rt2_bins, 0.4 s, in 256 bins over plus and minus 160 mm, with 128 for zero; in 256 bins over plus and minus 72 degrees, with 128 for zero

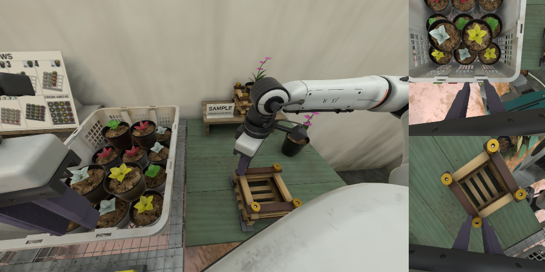R 317 -271 916, 1 0 -100, -43 90 -1, 24. L 300 119 1049, 0 0 -100, -24 -97 -1, 35. Base. Camera 144 -38 1304, 65 -33 -68, -45 -89 0

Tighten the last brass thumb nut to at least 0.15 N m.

0 127 128 127 128 128 37 255 128 128 128 128 128 128 186 128 128 128
